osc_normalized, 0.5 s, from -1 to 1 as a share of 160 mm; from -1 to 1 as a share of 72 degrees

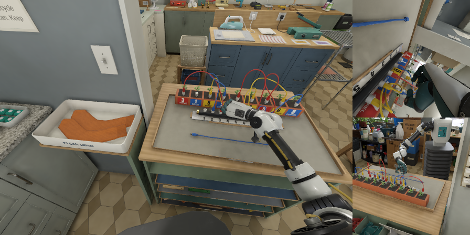R 578 -428 132, 89 -32 -33, 33 94 -3, 10, tips 17 29 106, 17 66 108, 6 43 74, -10 40 66, -21 39 59. Base. Head -13 45. Camera 78 -23 644, 68 -16 -72, -23 -97 0

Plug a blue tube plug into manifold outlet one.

[-0.277, -0.125, -0.161, 0.116, 0.213, -0.111, 0.78, 0.000, 0.000, 0.000, 0.000, 0.000, 0.000, 0.000, 0.000, 0.000, 0.000, 0.000, 0.000, 0.000, 0.000, 0.000, 0.000, 0.000, 0.000, 0.000, 0.000]
